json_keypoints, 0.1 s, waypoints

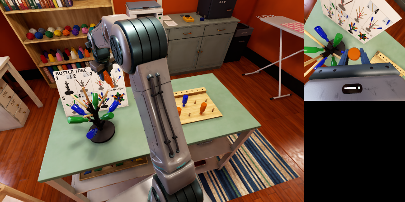R 647 26 332, 29 2 -96, 43 -89 11, 33. Base. Head -28 46. Camera -22 112 789, 62 -33 -71, -47 -88 -1
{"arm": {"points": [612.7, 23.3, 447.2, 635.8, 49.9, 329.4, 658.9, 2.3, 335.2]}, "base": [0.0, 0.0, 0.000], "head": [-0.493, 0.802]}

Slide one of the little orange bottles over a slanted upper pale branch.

{"arm": {"points": [629.8, 94.8, 457.6, 653.2, 116.4, 339.9, 672.4, 78.0, 344.7]}, "base": [0.5, -0.1, 0.000], "head": [-0.486, 0.802]}
